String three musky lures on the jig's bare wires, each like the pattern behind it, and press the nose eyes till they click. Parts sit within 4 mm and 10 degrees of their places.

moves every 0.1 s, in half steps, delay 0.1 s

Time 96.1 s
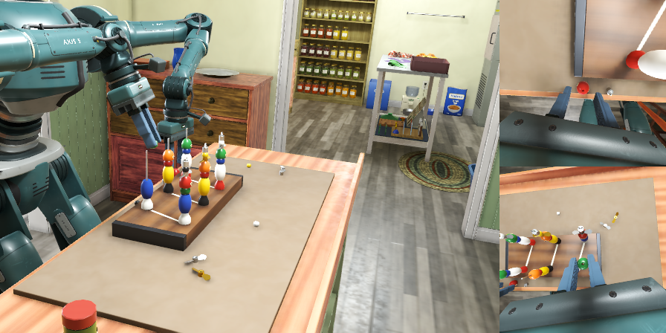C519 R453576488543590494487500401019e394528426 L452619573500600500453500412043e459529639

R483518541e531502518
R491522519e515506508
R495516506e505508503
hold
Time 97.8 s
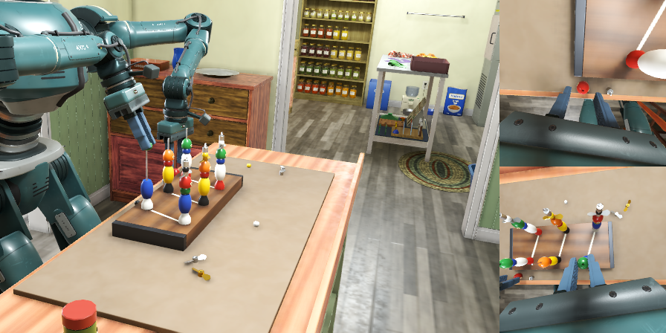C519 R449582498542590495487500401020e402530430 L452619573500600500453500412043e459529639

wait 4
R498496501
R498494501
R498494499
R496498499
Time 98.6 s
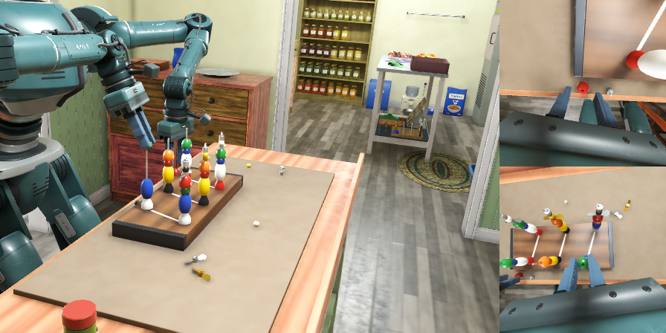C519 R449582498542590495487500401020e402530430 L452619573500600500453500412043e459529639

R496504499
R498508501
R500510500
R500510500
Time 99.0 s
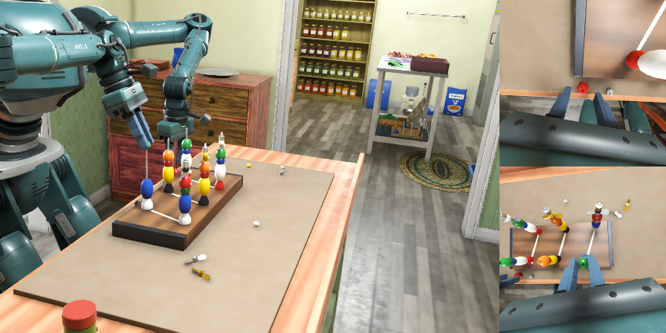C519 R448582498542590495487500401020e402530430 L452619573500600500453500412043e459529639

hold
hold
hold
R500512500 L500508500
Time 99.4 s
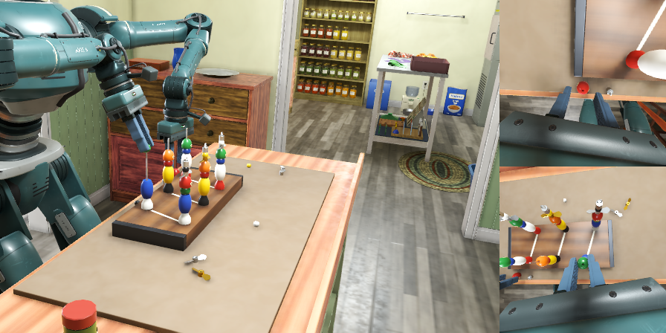C519 R448583498542590495487500401020e402531430 L452619573500600500453500412043e459529639

R500526500 L500518500e502520499
R500542500 L500526500e501536502
R498566501 L502528499
R495584497 L504526499
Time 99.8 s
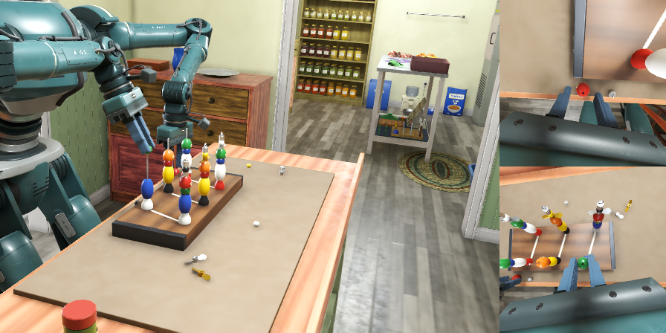C519 R448586499544590494487500401020e402532430 L451623573500600500453500412043e460533640

R503560497 L503518497
R498528501 L498510501
R498516501 L499506502
hold
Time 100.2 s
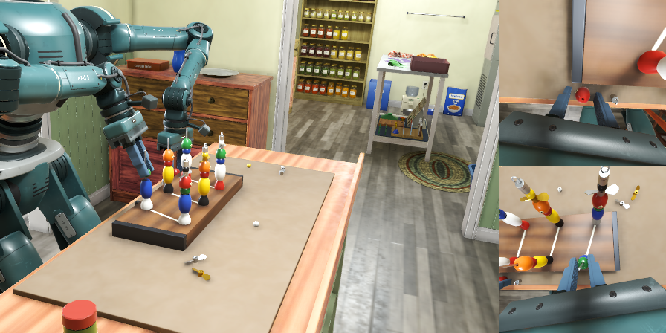C519 R448598498542590495488500401020e403539430 L452626572500600500453500412043e460536639

R500504500
R500500500500500500518 L500500500500500500460
L500500500500500500460
L499500498500500500460
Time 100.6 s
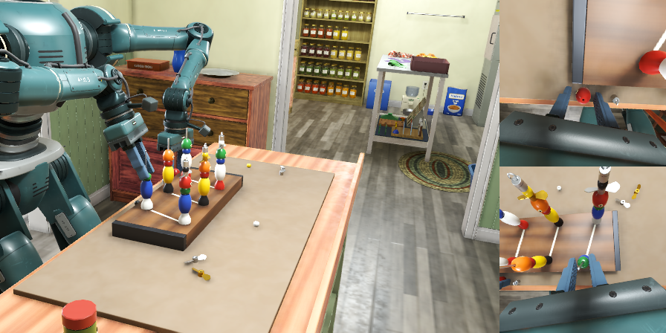C519 R448599498542590495487500401028e403540430 L452626573500600500453500412037e460536639

L499500498500500500467
L500500500
hold
hold
hold
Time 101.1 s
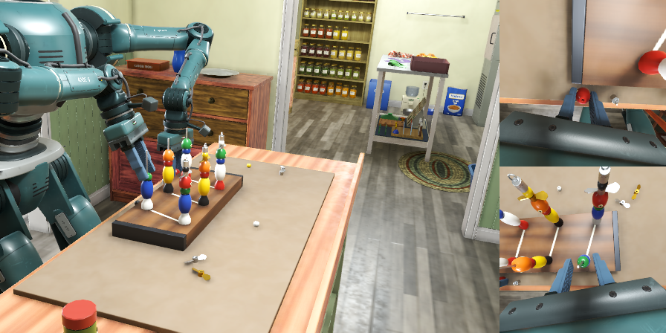C519 R448599498542590495487500401038e403540430 L452626572500600500453500412024e460536639

R500480500499502502500 L497480497500502500500
R501456498499504504500 L493458492500504500500
R509430489500510508500e498452501 L485436479500512500500
R517416474502518514496 L478420463500522500500
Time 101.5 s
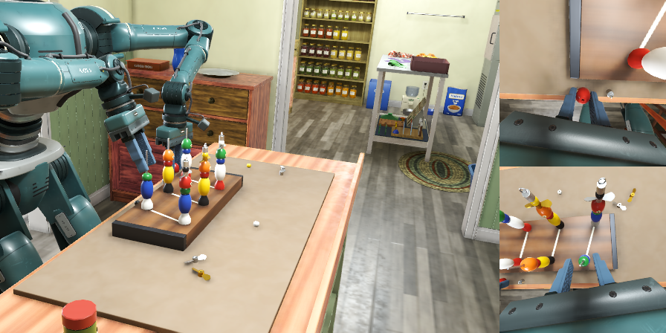C519 R449592498540591493485499401038e403537431 L451620571500600500451500413024e460534639

R526426450504522520500 L475414451500530500500
R531452425507524523500 L472420444501532502500e516450443
R531484411509526522500 L478428436501534502500
R528510406509528522500 L486434433500534500500
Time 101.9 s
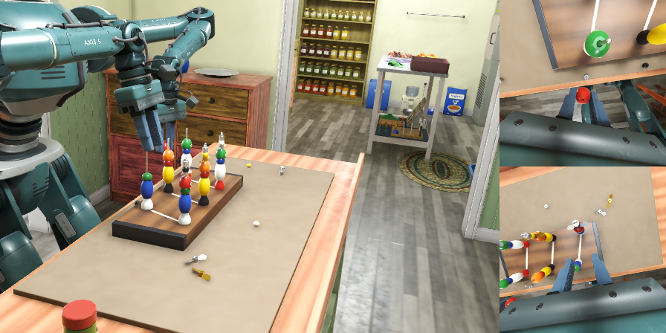C519 R455579485525597492468500405034e400529429 L446602560500600501433500426024e462525631

R528530408509528522500 L491442431500534500500
R534540412508526520500 L495446430500534500500
R540550421508522519500 L499450427500536500500
R547558429509520514500 L500452427500536500500
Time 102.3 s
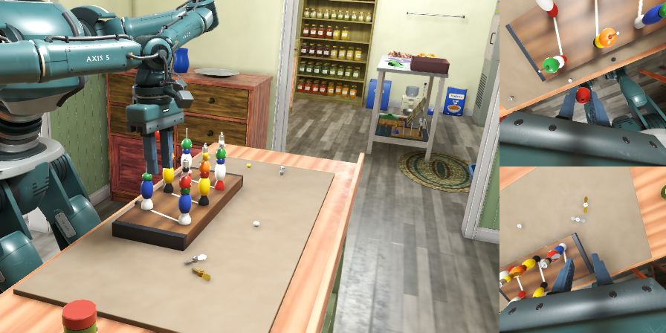C519 R461585465507600496450500413034e395533426 L444590545500600501416501446024e465517617

R555566439505514509500e528522516 L502454424500534500500e498476432
R559570446502508506500 L504456419498534501500
R561574454 L505460413498534501500
R559578459 L505464408500534500500
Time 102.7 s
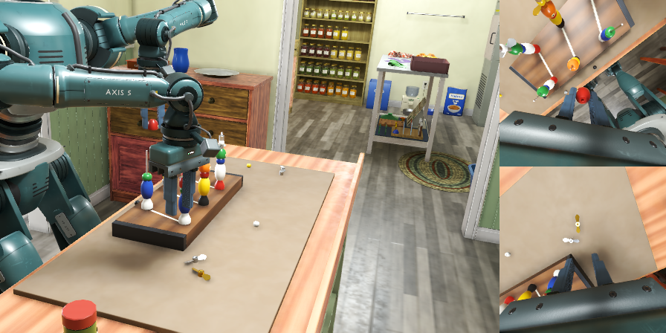C519 R473600452499600500442499418034e401538429 L445580528500600501405500470024e465513601

R547576469 L508476403499532498500
R535566479 L508490403498526499500e482504414
R522550489 L508508416498520501500
R509534495 L509524434500512500500
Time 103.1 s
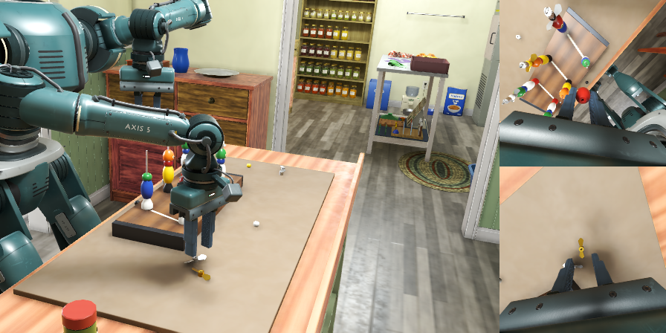C519 R482615445499600499442499418034e409546436 L446576507500600501400500492024e462513582

R504518499499500498500 L507530460499506498500
L502526480
L503516495
hold
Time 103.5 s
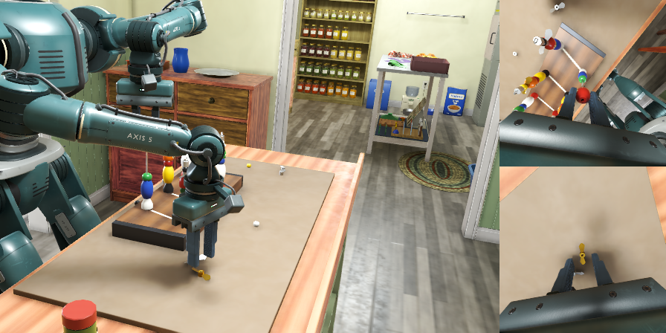C519 R483619445500600499442499418034e410548437 L447581499500600501400500496024e460517573

hold
L500500500
hold
L500504500
L500508500
L500508500
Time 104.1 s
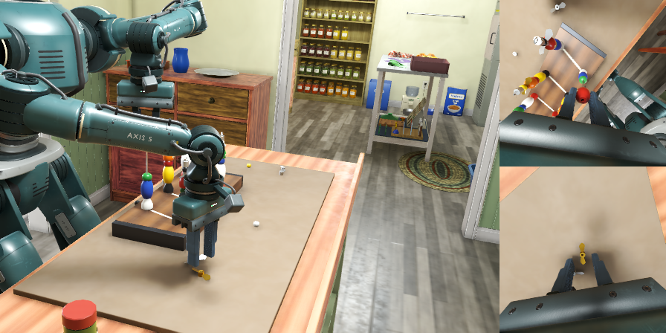C519 R483618445500600499442499418034e410548437 L447582499500600501400500496024e460518573

L500508500
L500510500
L500510500
L500508500
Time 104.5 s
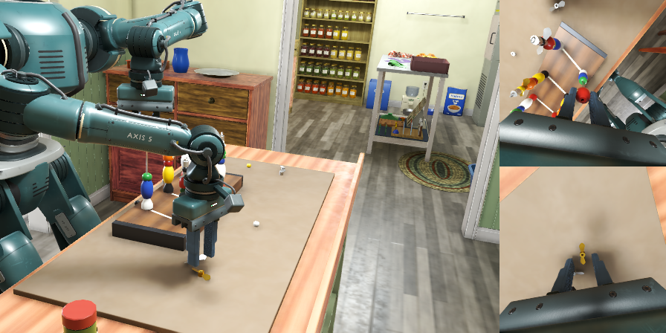C519 R483618445500600499442499418034e410548437 L447584499500600501400500496024e460519572

L500508500
hold
L500502500
hold
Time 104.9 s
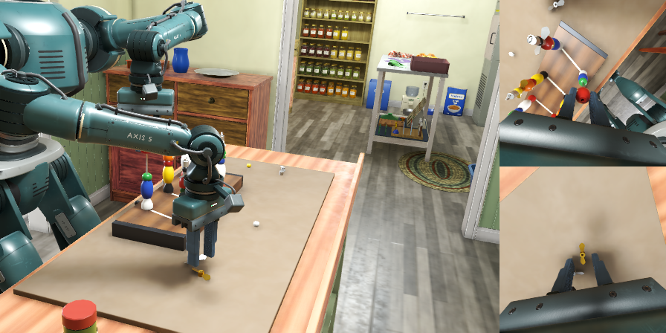C519 R483618445500600499442499418034e410548437 L447585499500600501400500496024e461520572

hold
R500508500 L500516500
R501518502 L500532500
R501526502 L500542500e503518497
R500526500 L500546500e501514498
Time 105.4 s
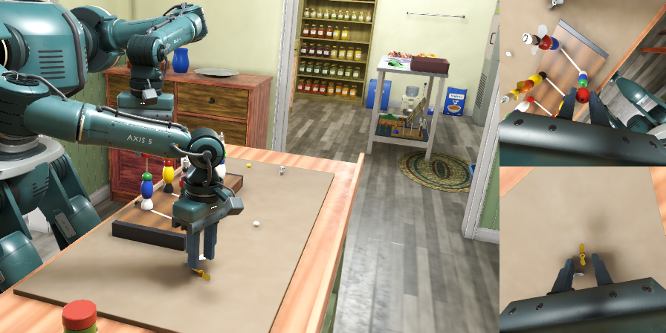C519 R483620445500600499442499418034e410549438 L447589499500600501400500496024e461522572

R500522500 L498538501e501514498
R500518500 L498522501500500500519
R500512500 L500510500
R500508500
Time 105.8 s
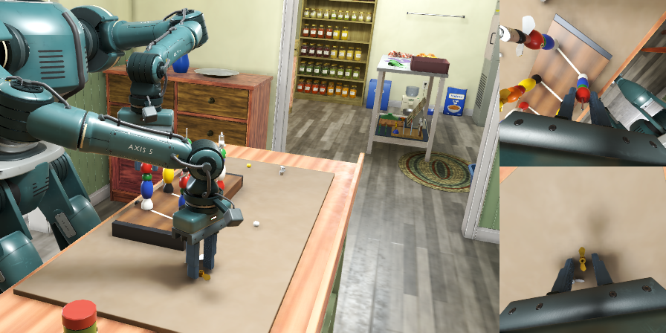C519 R483625445500600499442499418034e411552439 L447596499500600501400500496030e461525571

hold
hold
R500500500500500500466
hold
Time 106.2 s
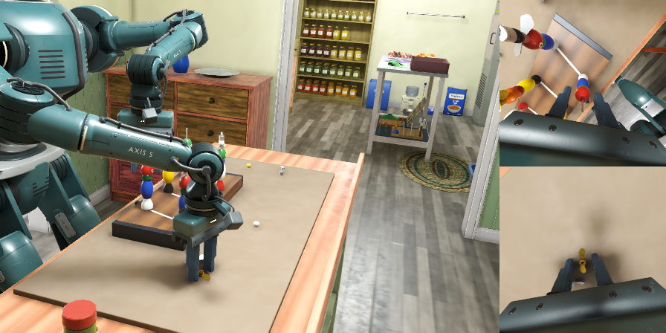C519 R483626445500600499442499418034e411552439 L447597499500600501400500496043e461525571

hold
hold
hold
hold
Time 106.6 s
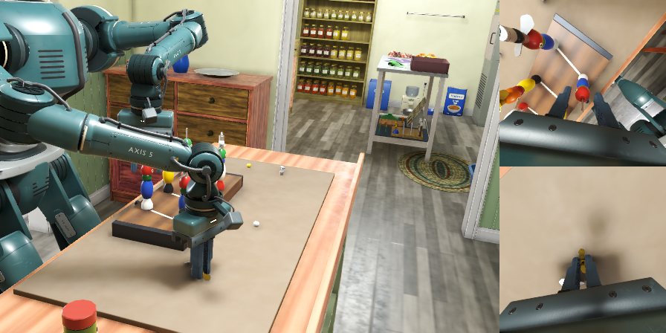C519 R483626445500600499442499418011e411552439 L447597499500600501400500496043e461525571

hold
hold
R497480505500498500500 L501480504
R495458510502492499500 L505458509500500500486
R491432517502480499500e488460481 L512438532
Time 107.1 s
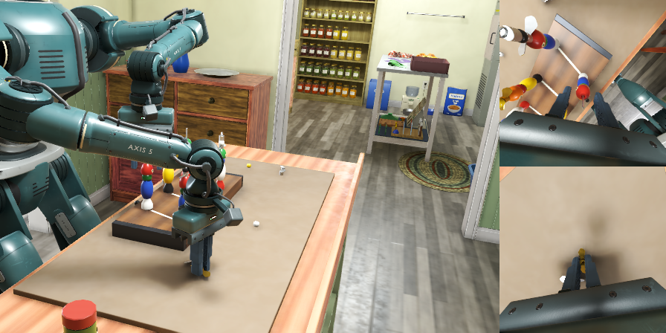C519 R483623446500600499444499417010e410552438 L447594500500600501400500496043e461524572

R487420527500470500500 L521432556
R487418531498466501500 L532440576
R485428532500464500500 L539458584e515474590
R486436529501464502500 L546474588e512482593
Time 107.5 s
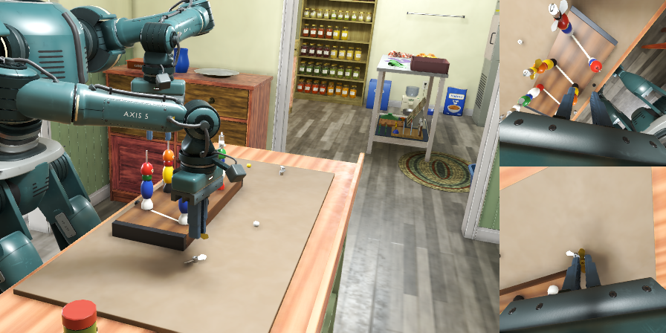C519 R480607452501600499463500407010e408543434 L452581513501600501400501496029e464518584

R487440527501466502500 L552486589e508494594
R487444527500466500500 L559496589e505504591
R485446527500464500500 L561502588e500510588
R486448529500464500500 L562508586e496512583
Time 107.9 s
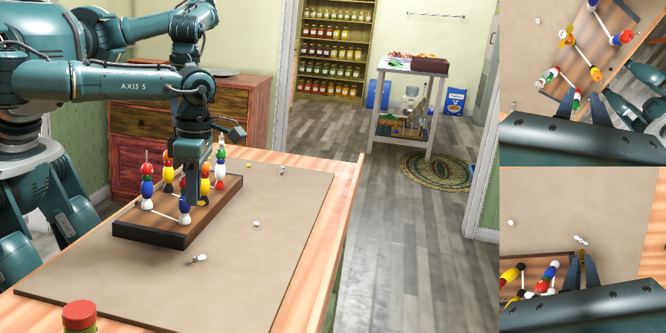C519 R477594458501600500490500401010e406537433 L465578532500600501400500496029e466516605

R487452531501464502500 L563512583e492514576
R487456533501464502500 L565514581e489516572
R487458533500464500500 L566518580e487520567
R486460536500466500500 L566520578500500500500e487520559
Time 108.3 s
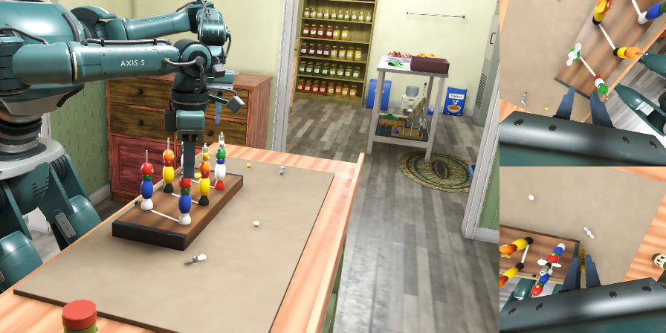C519 R474583465500600500517500402010e406533433 L479581550500600501400500496029e464519622

R485462538500466500500 L566522578e485518553
R485466538500464500500 L568526578
R483468541500464500500 L569528575
R482472545501466502500 L568532573
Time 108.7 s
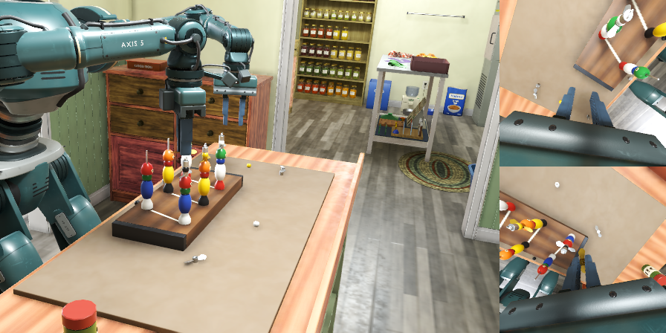C519 R470574474501600500546499411010e407528434 L495587569499600501400499496029e461525636

R483476547501466502500 L570536571
R482482550500464500500 L571540568e497520511
R482486551500464500500 L570544564e499516504
R481490554500464500500 L569550560
